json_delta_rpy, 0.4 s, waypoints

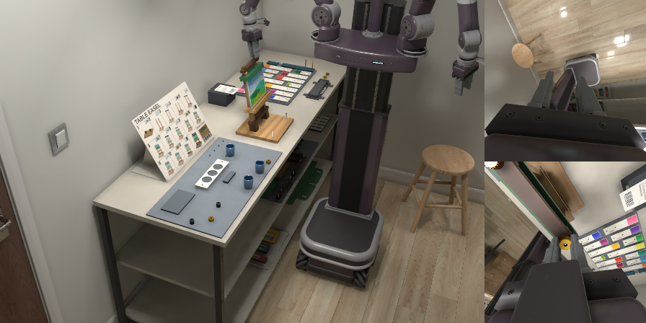R 23 -528 1148, 1 17 -99, -43 -89 -16, 20. L 191 410 1224, -25 9 -96, 84 -47 -27, 40. Base. Camera 2212 347 2112, -76 -33 -56, -40 92 0

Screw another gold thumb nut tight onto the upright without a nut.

{"right": {"position": {"x": 0.4, "y": 0.7, "z": -0.7}, "rotation": {"roll": -3.0, "pitch": 7.7, "yaw": -50.4}, "grip": 0.00}, "left": {"position": {"x": -0.2, "y": -0.3, "z": 0.0}, "rotation": {"roll": 0.0, "pitch": 0.1, "yaw": 0.0}}}
